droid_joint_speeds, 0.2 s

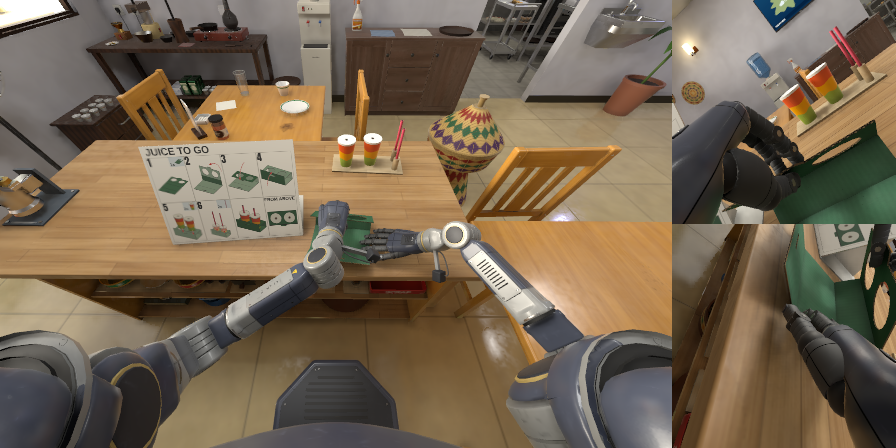R joints 69 47 -92 88 78 -57 -65, 470 -184 -20, 18 2 -98, 29 96 7, 30, tips 56 104 75, 27 143 97, 4 154 101, -18 145 97, -40 123 85. L joints 24 26 -79 100 -37 -61 64, 532 -17 105, 60 -8 -80, -79 9 -60, 1, tips 15 -35 124, 27 -50 125, 5 -51 124, -10 -43 56, -22 -41 51. Torso joints 563. Base. Head 0 52. Camera 106 -1 618, 62 0 -79, 0 -100 0

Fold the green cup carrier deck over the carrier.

[0.00, 0.00, 0.00, 0.00, 0.00, 0.00, 0.00, 0.84, 0.000, 0.000, 0.000, 0.000, 0.000, 0.000, 0.005, 0.000, 0.003, 0.000, 0.000, 0.000, 0.000, 0.000, 0.000, 0.01, 0.00, 0.00, 0.00, 0.00, 0.00, 0.00, 0.91, 0.003, 0.013, 0.001, -0.002, -0.014, -0.003, 0.000, -0.021, 0.000, 0.000, 0.000, 0.000, 0.000, 0.000, 0.000, 0.000, 0.000, 0.000, 0.00, 0.00, 0.00]
